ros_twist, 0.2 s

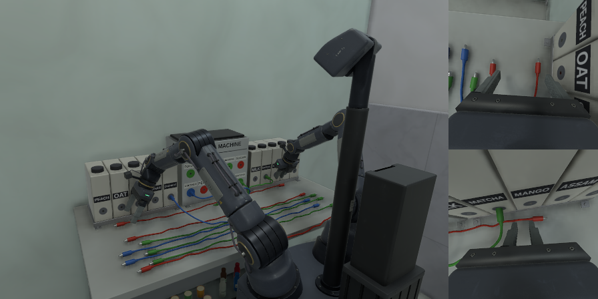R 614 -359 78, 50 -4 -87, -8 -100 0, 24. L 590 430 66, 1 50 -87, 100 -1 0, 96. Base. Camera -468 657 632, 82 -50 -27, -52 -86 3

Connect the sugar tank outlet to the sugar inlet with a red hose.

right_twist: {linear: {x: 0.018, y: -0.024, z: -0.042}, angular: {x: 0.00, y: -0.01, z: 0.26}}
right_gripper: {position: 0.024}
left_twist: {linear: {x: 0.000, y: -0.002, z: 0.001}, angular: {x: 0.00, y: 0.00, z: 0.00}}
left_gripper: {position: 0.096}
cmd_vel: {linear: {x: 0.000, y: 0.000}, angular: {z: 0.00}}
